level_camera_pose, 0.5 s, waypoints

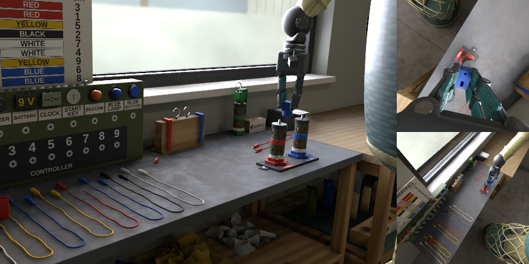R 276 225 1295, -1 100 -1, -88 -1 47, 23. Base. Camera 423, 1 24 97, 100 -5 0
R569556574499600499412499547023 B500500500

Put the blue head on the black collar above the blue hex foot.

R584557592500600500401500489000
